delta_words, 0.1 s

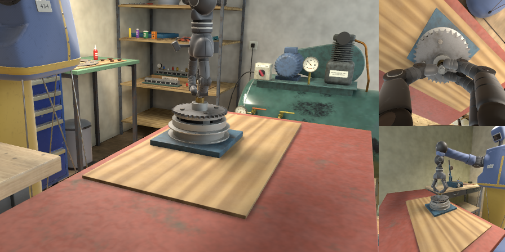R 37 223 1055, 0 100 0, -17 0 99, 10, tips 0 -19 158, 15 12 160, -15 15 161. Camera 374, 1 29 96, 100 -3 0

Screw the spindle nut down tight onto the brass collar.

R right 0 cw 25 close 10t500505498i500494497m500494497
